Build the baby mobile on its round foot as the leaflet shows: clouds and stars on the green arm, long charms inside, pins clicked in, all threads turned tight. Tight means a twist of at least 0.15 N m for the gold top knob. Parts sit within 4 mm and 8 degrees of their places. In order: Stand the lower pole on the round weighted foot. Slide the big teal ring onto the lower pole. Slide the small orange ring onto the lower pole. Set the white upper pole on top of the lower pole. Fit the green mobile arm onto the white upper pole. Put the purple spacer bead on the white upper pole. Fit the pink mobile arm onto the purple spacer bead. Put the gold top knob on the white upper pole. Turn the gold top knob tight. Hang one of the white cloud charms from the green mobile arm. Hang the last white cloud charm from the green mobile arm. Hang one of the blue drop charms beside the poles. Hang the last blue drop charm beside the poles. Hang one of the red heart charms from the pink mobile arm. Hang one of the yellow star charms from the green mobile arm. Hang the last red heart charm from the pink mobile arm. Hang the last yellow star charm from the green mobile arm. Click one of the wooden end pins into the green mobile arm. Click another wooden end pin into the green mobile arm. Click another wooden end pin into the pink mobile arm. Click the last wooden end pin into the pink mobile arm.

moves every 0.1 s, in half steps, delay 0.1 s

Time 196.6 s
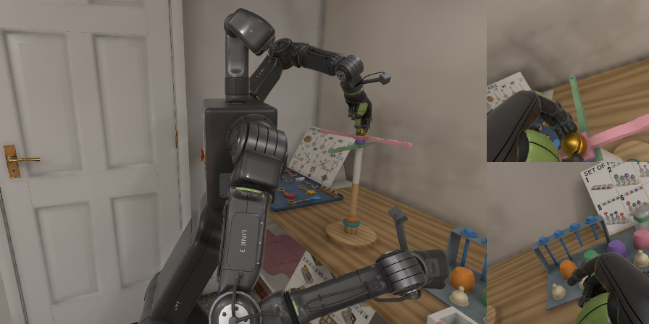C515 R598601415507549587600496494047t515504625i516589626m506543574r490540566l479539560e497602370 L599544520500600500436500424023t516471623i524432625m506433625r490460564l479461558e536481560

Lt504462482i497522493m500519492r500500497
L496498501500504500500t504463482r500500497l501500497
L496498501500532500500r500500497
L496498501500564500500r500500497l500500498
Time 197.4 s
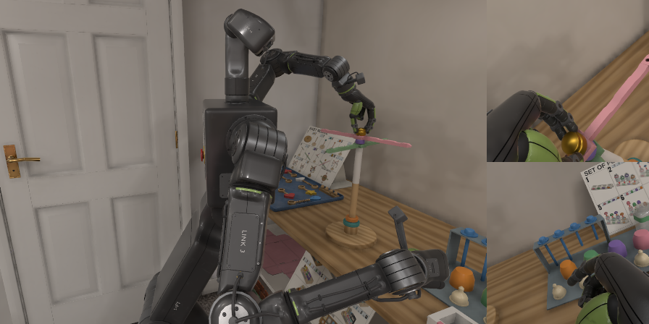C515 R598601416507549587600496494047t515504625i516589626m506543574r490540566l479539560e497602370 L598544520499600501403500477022t516470624i524432625m506433624r491459558l479460553e529488574

L498498501497584499500t503467485r499499499l500499499
L496498501500584500500i497519494
L496498501500584500500m500516494r499499499
L496498501500580500500
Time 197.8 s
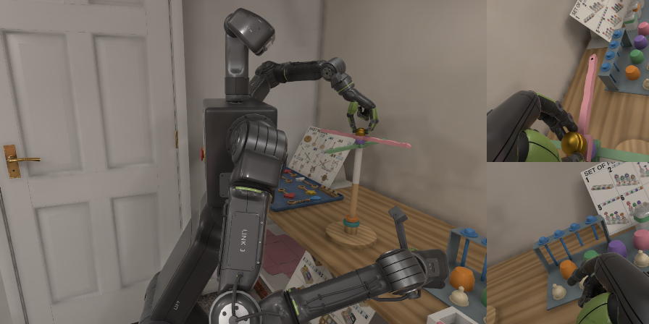C515 R598601416507549587600496494047t515504625i516589626m506543574r490540566l479539560e497602370 L598544520500600501408499539022t516470624i524432625m505434624r490458556l479459551e525500585

L498498501499554498500
Lt503468486r500499499l500499500
hold
hold
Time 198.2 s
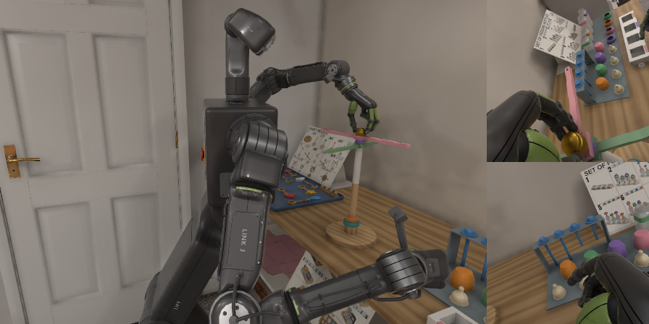C515 R598601416507549587600496494047t515504625i516589626m506543574r490540566l479539560e497602370 L598544520500600500425501566022t516470624i524432625m505434625r490458556l478458551e526507588

Lt502469487i497518494m501515494r500499500
hold
hold
L496500500t502469487
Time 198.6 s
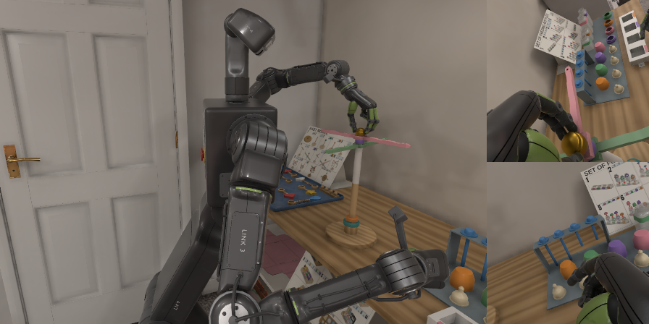C515 R598601416507549587600496494047t515504625i516589626m506543574r490540566l479539560e497602370 L598544520500600500425500566023t516471624i524432625m506433625r490457556l478458551e526507588

Le499494496
hold
hold
L498500501
